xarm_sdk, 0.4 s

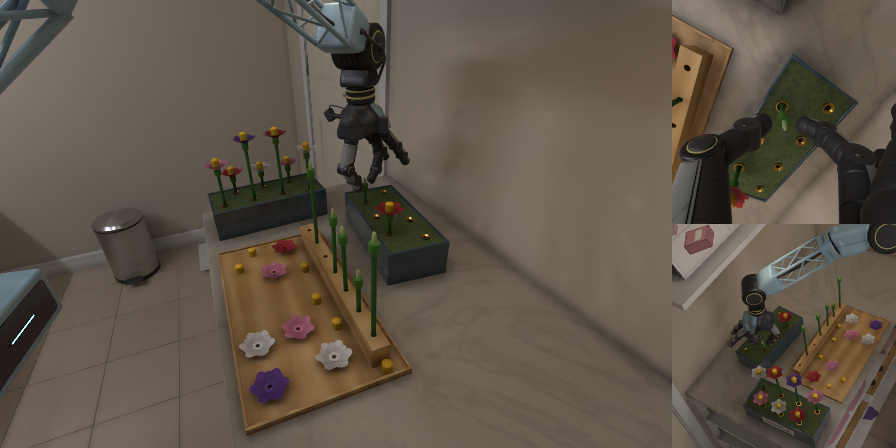R 730 485 140, 5 4 -100, 81 59 6, 26, tips 0 -26 176, 30 118 162, 0 24 178, -30 119 161. Camera 543 -266 479, 13 85 -51, 98 -18 -5
arm.set_servo_cartesian([729.9, 484.7, 139.7, 176.4, -0.3, 126.0])
arm.set_gripper_position(148)
arm.move_thumb(0.0, -25.9, 175.6)
arm.move_index(30.3, 118.1, 162.2)
arm.move_middle(0.0, 23.8, 177.5)
arm.move_ring(-30.3, 119.5, 161.4)

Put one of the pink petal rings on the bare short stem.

arm.set_servo_cartesian([744.5, 442.9, 188.4, 176.8, -0.6, 131.1])
arm.set_gripper_position(244)
arm.move_thumb(0.0, -35.9, 175.6)
arm.move_index(30.3, 124.1, 157.2)
arm.move_middle(0.0, 33.3, 177.5)
arm.move_ring(-30.3, 124.5, 157.4)
